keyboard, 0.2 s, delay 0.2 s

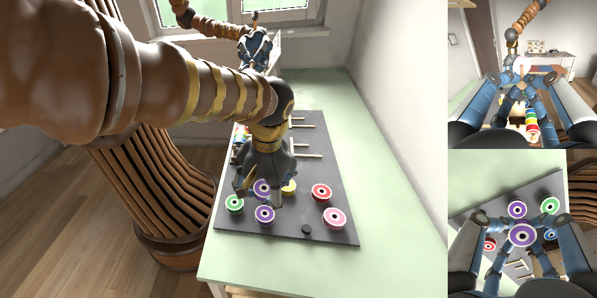R 57 468 355, 0 99 11, -22 -11 97, 52, tips 0 -35 178, 35 0 178, -1 36 178, -36 -1 178. L 66 265 723, -18 0 -98, -70 -71 13, 16, tips 0 17 179, 19 0 179, 0 -18 179, -18 0 179. Base. Camera 602, -7 66 75, 99 11 0

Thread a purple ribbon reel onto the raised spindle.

R> a4 r25 w19 i11 e2 j1 x15 L> x15
